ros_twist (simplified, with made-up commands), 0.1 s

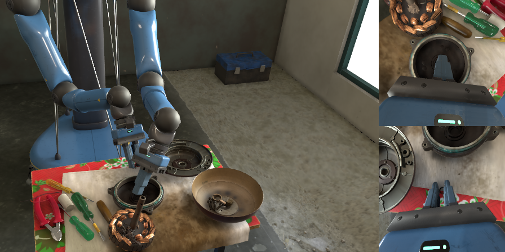R 621 103 23, 56 15 -82, 26 -97 0, 16. L 770 87 43, 37 -44 -82, -77 -64 0, 0. Camera 1623 -73 834, -79 28 -54, 28 96 8

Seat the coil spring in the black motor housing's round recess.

right_twist: {linear: {x: 0.000, y: 0.000, z: 0.000}, angular: {x: 0.00, y: 0.00, z: 0.00}}
right_gripper: {position: 0.000}
left_twist: {linear: {x: 0.004, y: -0.002, z: -0.068}, angular: {x: 0.00, y: 0.00, z: 0.00}}
left_gripper: {position: 0.000}
